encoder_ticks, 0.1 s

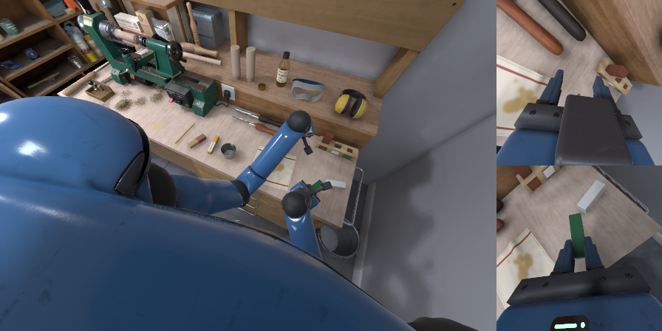R joints -44 -11 130 -40 -97 -120, 413 -90 260, 64 -26 -72, -46 -89 -9, 23. L joints -21 23 104 -5 -95 50, 618 34 310, 53 -10 -84, 42 -84 36, 59. Torso joints 630. Base. Camera 88 30 902, 43 22 -88, 46 -89 0
1544,1927,3531,1594,948,687,23,1811,2304,3236,1986,970,2618,59,630,0,0,2048

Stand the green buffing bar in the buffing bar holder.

1597,1930,3558,1627,947,732,0,1807,2314,3224,2023,937,2720,59,630,0,0,2048
